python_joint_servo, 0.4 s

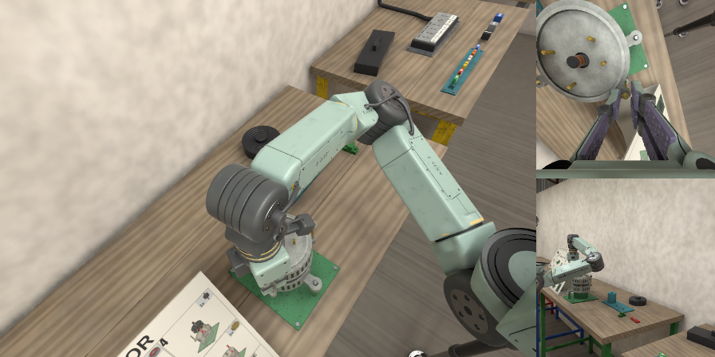R joints 18 107 -60 117 -60 107 -151, 480 258 185, 0 0 -100, -98 18 0, 16. Torso joints 618. Base. Camera 311 326 700, 53 -31 -79, -61 -79 -10
arm.servo_j([0.308, 1.868, -1.049, 2.040, -1.050, 1.868, -2.640])
arm.gripper.move(0.016)
torso.move(0.618)
base.move(0.000, 0.000, 0.000)

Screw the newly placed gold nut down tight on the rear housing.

arm.servo_j([0.321, 1.886, -1.067, 2.042, -1.045, 1.842, -2.569])
arm.gripper.move(0.000)
